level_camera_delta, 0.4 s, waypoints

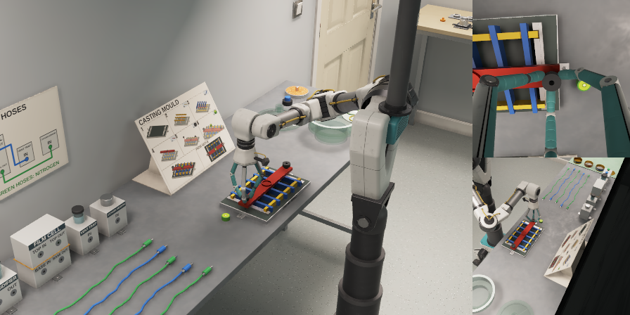R 35 1229 1830, 0 100 0, -92 0 -38, 24, tips 0 -18 200, 17 9 200, -16 8 200. Base. Camera 1298, 0 51 86, 100 0 0

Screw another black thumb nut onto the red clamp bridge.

R486497472500470501504t500498500i502501500m499501500 B500500500
